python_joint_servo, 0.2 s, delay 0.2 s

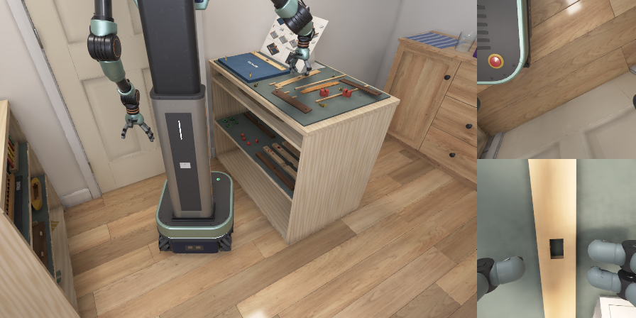R joints -4 47 70 50 -72 -54, 361 -574 837, 0 0 -100, 78 62 0, 46, tips 0 -32 130, 12 31 131, -12 31 131. L joints -32 4 66 0 -35 -89, 80 284 609, 0 6 -100, 3 100 6, 126, tips 0 75 145, 12 -74 147, -12 -74 147. Torso joints 858. Base. Camera -1190 -236 1480, 78 0 -62, 0 -100 0
right.servo_j([-0.076, 0.822, 1.217, 0.874, -1.260, -0.941])
right.gripper.move(0.046)
right.move_thumb(0.000, -0.032, 0.130)
right.move_index(0.012, 0.031, 0.131)
right.move_middle(-0.012, 0.031, 0.131)
left.servo_j([-0.556, 0.069, 1.157, -0.003, -0.605, -1.559])
left.gripper.move(0.126)
left.move_thumb(0.000, 0.075, 0.145)
left.move_index(0.012, -0.074, 0.147)
left.move_middle(-0.012, -0.074, 0.147)
torso.move(0.858)
base.move(0.000, 0.000, 0.000)

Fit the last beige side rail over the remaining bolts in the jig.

right.servo_j([-0.023, 0.757, 1.111, 0.820, -1.221, -0.994])
